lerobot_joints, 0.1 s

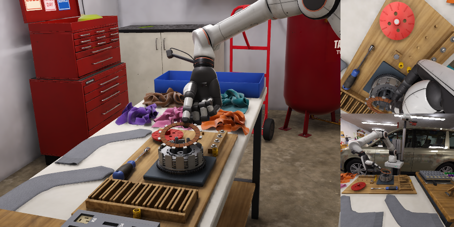R joints 10 41 73 -5 106 22, 648 84 141, -33 89 -32, 5 -32 -95, 0, tips 21 57 176, 23 75 178, 9 64 89, -15 61 79, -31 59 72. Torso joints 453. Base. Camera 10 933 506, 61 -74 -30, -78 -63 -4
{"j1.pos": 9.6, "j2.pos": 41.0, "j3.pos": 72.7, "j4.pos": -5.4, "j5.pos": 106.0, "j6.pos": 21.9, "grip.pos": 0, "thumb_x.pos": 21.2, "thumb_y.pos": 57.1, "thumb_z.pos": 176.0, "index_x.pos": 23.4, "index_y.pos": 75.3, "index_z.pos": 177.7, "middle_x.pos": 9.3, "middle_y.pos": 63.7, "middle_z.pos": 89.1, "ring_x.pos": -14.7, "ring_y.pos": 61.3, "ring_z.pos": 79.2, "little_x.pos": -31.1, "little_y.pos": 59.3, "little_z.pos": 72.5, "t1.pos": 453.2, "forward.pos": 0.0, "left.pos": 0.0, "turn_left.pos": 0.0}

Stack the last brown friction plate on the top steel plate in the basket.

{"j1.pos": 9.7, "j2.pos": 42.0, "j3.pos": 72.1, "j4.pos": -5.3, "j5.pos": 106.9, "j6.pos": 21.3, "grip.pos": 0, "thumb_x.pos": 23.2, "thumb_y.pos": 73.7, "thumb_z.pos": 170.0, "index_x.pos": 26.1, "index_y.pos": 57.9, "index_z.pos": 170.9, "middle_x.pos": 9.2, "middle_y.pos": 63.6, "middle_z.pos": 89.6, "ring_x.pos": -15.0, "ring_y.pos": 61.9, "ring_z.pos": 78.6, "little_x.pos": -30.2, "little_y.pos": 58.7, "little_z.pos": 73.2, "t1.pos": 453.1, "forward.pos": 0.0, "left.pos": -0.1, "turn_left.pos": 0.0}
